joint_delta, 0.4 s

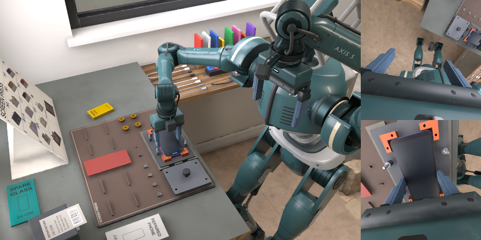R joints 74 59 -74 120 -96 96 -20, 390 -240 43, 0 0 -100, -98 18 0, 70. L joints 157 32 -113 83 143 -113 50, 348 177 436, 0 0 -100, 0 -100 0, 110. Torso joints 352. Base. Camera 879 600 936, -42 -65 -64, -83 55 -2

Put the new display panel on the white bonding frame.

R500500500500500500500510 B500500500
